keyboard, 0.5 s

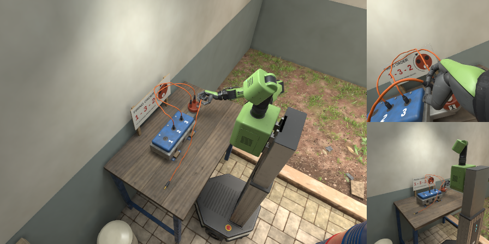R 124 1175 1105, -74 47 -48, -61 -15 78, 2, tips 16 34 106, 23 58 108, 6 45 63, -10 43 56. Base. Camera 1389, 1 78 62, 100 -1 0

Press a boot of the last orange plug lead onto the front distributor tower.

> a11 r6 w36 k15 e7 j7 x2 thumb 1 0 0
